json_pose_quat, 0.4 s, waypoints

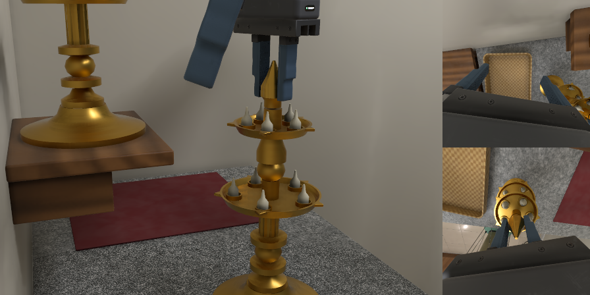R 666 -102 1094, 0 0 -100, 49 -87 0, 32. L 803 142 1154, 35 5 -93, -19 -97 -13, 110. Base. Camera 876 545 1205, -20 -94 -27, -98 21 0
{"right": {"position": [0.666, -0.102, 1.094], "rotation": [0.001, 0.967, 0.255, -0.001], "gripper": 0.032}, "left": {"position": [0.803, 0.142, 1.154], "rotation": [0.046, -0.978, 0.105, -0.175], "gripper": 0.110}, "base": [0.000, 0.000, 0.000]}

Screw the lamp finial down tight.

{"right": {"rotation": [0.001, 0.984, -0.178, -0.002], "gripper": 0.000}, "left": {"position": [0.803, 0.141, 1.155]}, "base": [0.000, 0.001, 0.001]}
